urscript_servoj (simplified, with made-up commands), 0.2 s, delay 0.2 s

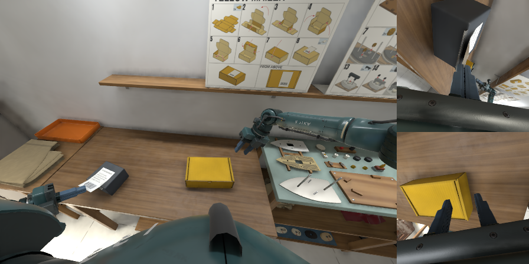R joints 86 31 -110 71 -66 59 -156, 543 -136 150, -5 34 -94, 12 -93 -34, 40. L joints 33 88 -107 73 -142 -68 -54, 287 515 101, 70 -60 -38, 41 -10 91, 0. Torso joints 453. Base. Head 8 42. Camera 112 12 637, 74 10 -67, 14 -99 0
right: servoj([1.5089, 0.5354, -1.9168, 1.2363, -1.1478, 1.0310, -2.7292])
right: rq_move(162)
left: servoj([0.5759, 1.5428, -1.8593, 1.2661, -2.4791, -1.1832, -0.9458])
left: rq_move(255)
set_torso([0.453])
set_base([0.000, 0.000, 0.0000])
set_head([0.1379, 0.7343])

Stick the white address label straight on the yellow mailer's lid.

right: servoj([1.5098, 0.5361, -1.9171, 1.2384, -1.1483, 1.0307, -2.7279])
left: servoj([0.5765, 1.6506, -1.8439, 1.3608, -2.5171, -1.1855, -0.9298])
set_base([0.000, 0.000, 0.0001])
